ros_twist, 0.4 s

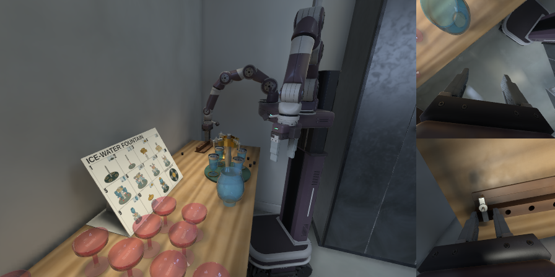R 443 -374 55, -1 1 -100, 52 85 0, 34. L 269 435 242, 1 1 -100, -94 -34 -1, 73. Base. Camera 622 1030 507, -12 -95 -30, -99 12 1

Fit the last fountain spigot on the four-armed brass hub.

right_twist: {linear: {x: 0.000, y: 0.000, z: 0.002}, angular: {x: 0.00, y: 0.00, z: 0.00}}
right_gripper: {position: 0.000}
left_twist: {linear: {x: 0.000, y: 0.000, z: 0.000}, angular: {x: 0.00, y: 0.00, z: 0.00}}
left_gripper: {position: 0.073}
cmd_vel: {linear: {x: 0.000, y: 0.000}, angular: {z: 0.000}}
